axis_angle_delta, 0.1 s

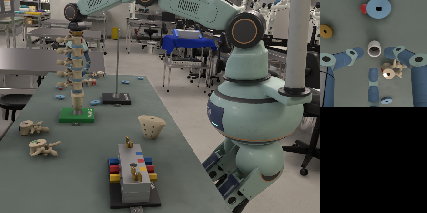R 544 -387 74, -1 0 -100, -28 -96 0, 38, tips 0 -27 147, 23 14 147, -24 13 147. Base. Camera 482 1003 378, -22 -93 -31, -98 20 8

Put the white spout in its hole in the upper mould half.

position: 0.0 -0.1 -0.9; rotation: -0.74 -0.37 -0.56 0.3; gripper: 3.9; thumb: 0.0 -0.1 0.0; index: 0.0 0.0 0.0; middle: 0.0 0.0 0.0
base: 0.0 0.0 0.0
